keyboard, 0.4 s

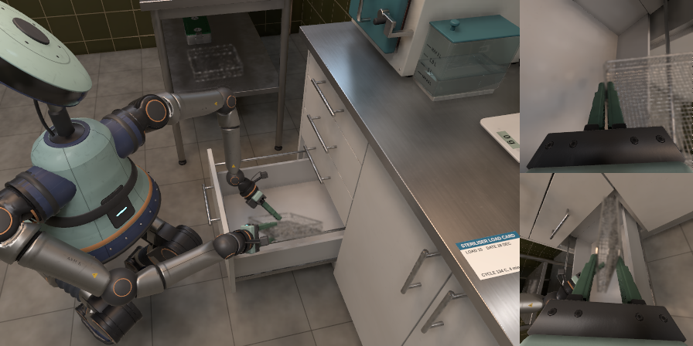R 52 1024 746, 61 51 60, 5 73 -68, 34. L 78 1184 930, 70 66 -28, 34 -65 -68, 4. Camera 1508, 1 71 70, 100 -1 0

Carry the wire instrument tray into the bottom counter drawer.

R> a2 f25 w11 k4 x34 L> a3 f36 k4 e1 x4
